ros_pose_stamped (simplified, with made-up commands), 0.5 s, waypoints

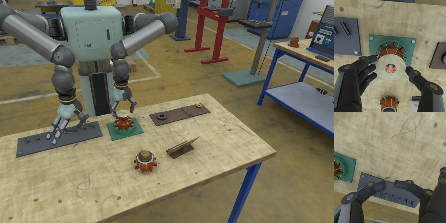R 605 -210 155, 0 0 -100, 44 -90 0, 15, tips 0 -17 129, 23 103 129, 0 15 130, -23 103 129. L 492 25 112, 0 -3 -100, 0 100 -3, 67, tips 0 44 145, 23 -38 147, 0 -41 147, -23 -39 147. Base. Camera 1402 -196 771, -73 38 -57, 43 90 5
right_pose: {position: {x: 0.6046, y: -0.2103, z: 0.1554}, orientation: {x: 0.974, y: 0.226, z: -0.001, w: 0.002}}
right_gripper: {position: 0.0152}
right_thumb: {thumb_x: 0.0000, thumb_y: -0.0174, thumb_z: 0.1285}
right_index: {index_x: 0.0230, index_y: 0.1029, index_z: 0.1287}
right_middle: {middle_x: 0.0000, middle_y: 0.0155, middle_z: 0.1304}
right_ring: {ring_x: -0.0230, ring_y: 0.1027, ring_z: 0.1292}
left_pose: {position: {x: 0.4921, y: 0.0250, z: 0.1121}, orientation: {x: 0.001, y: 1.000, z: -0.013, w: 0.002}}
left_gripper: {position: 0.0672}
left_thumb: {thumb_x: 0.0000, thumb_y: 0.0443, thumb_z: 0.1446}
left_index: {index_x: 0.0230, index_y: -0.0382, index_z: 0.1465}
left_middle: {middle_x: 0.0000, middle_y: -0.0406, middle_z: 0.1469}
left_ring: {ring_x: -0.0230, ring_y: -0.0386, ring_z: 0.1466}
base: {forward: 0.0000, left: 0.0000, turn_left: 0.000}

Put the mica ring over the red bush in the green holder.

right_pose: {position: {x: 0.6046, y: -0.2100, z: 0.1554}, orientation: {x: 0.974, y: 0.226, z: -0.002, w: 0.002}}
right_gripper: {position: 0.0159}
right_thumb: {thumb_x: 0.0000, thumb_y: -0.0173, thumb_z: 0.1286}
right_index: {index_x: 0.0230, index_y: 0.1028, index_z: 0.1288}
right_middle: {middle_x: 0.0000, middle_y: 0.0156, middle_z: 0.1303}
right_ring: {ring_x: -0.0230, ring_y: 0.1027, ring_z: 0.1294}
left_pose: {position: {x: 0.4932, y: 0.0248, z: 0.1069}, orientation: {x: -0.002, y: 1.000, z: -0.013, w: 0.003}}
left_gripper: {position: 0.0524}
left_thumb: {thumb_x: 0.0000, thumb_y: 0.0415, thumb_z: 0.1445}
left_index: {index_x: 0.0230, index_y: -0.0388, index_z: 0.1465}
left_middle: {middle_x: 0.0000, middle_y: -0.0380, middle_z: 0.1467}
left_ring: {ring_x: -0.0230, ring_y: -0.0383, ring_z: 0.1466}
base: {forward: 0.0001, left: 0.0001, turn_left: 0.000}
